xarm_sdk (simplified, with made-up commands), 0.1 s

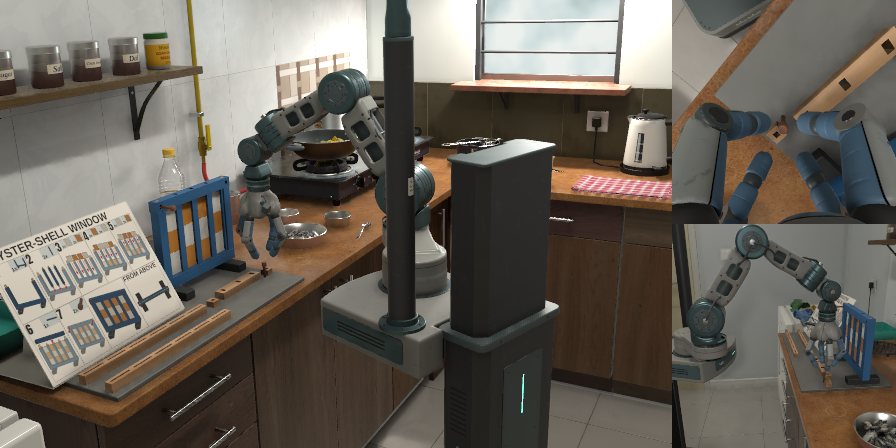R 550 48 911, 0 0 -100, 94 33 0, 44, tips 0 -32 157, 31 0 158, 0 32 157, -31 0 158. Base. Camera -974 1100 1548, 72 -62 -30, -66 -75 -4
arm.set_servo_cartesian([549.9, 48.1, 910.7, 179.8, 0.0, 109.5])
arm.set_gripper_position(234)
arm.move_thumb(0.0, -31.7, 157.2)
arm.move_index(31.5, 0.0, 157.5)
arm.move_middle(0.0, 31.5, 157.2)
arm.move_ring(-31.4, 0.0, 157.5)
base.move(0.0, 0.0, 0.0)

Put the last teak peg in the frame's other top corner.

arm.set_servo_cartesian([549.6, 47.9, 898.3, 179.8, 0.2, 109.4])
arm.set_gripper_position(235)
arm.move_index(31.9, 0.0, 157.5)
arm.move_middle(0.0, 31.6, 157.1)
